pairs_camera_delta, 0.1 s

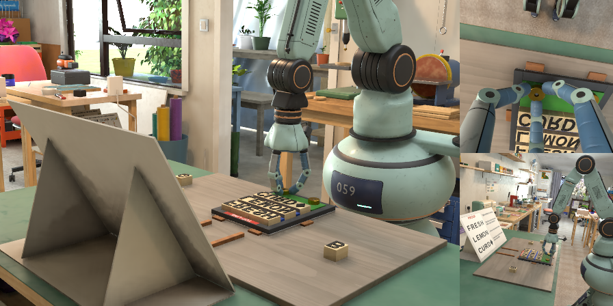R 120 78 1281, -3 97 23, 40 22 -89, 20, tips 0 -18 146, 16 8 146, -15 9 146. Base. Camera 412, 2 -97 -23

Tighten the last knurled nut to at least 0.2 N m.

position x=+0 y=-1 z=+0 rotation rx=-1.2 ry=+28.3 rz=+6.3 grip=-14 thumb thumb_x=+0 thumb_y=+5 thumb_z=-2 index index_x=-8 index_y=-2 index_z=-4 middle middle_x=+7 middle_y=-4 middle_z=-4
